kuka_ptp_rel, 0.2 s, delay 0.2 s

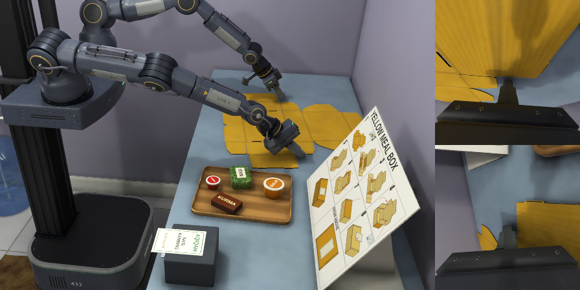R joints 10 90 21 33 -65 16 -69, 829 -166 815, 73 10 -67, -67 -9 -74, 0. L joints 1 78 -16 48 -20 17 19, 771 255 816, 58 8 -81, -14 99 0, 0. Torso joints 577. Base. Camera 684 -1390 1593, -9 84 -53, 99 11 2

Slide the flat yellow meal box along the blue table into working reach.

R: PTP_REL {A1 -1.26, A2 -4.44, A3 -4.04, A4 7.71, A5 -0.18, A6 1.10, A7 5.37}
R: GRIP(0.3)
L: PTP_REL {A1 0.10, A2 -2.57, A3 1.11, A4 4.39, A5 -0.27, A6 0.69, A7 -1.49}
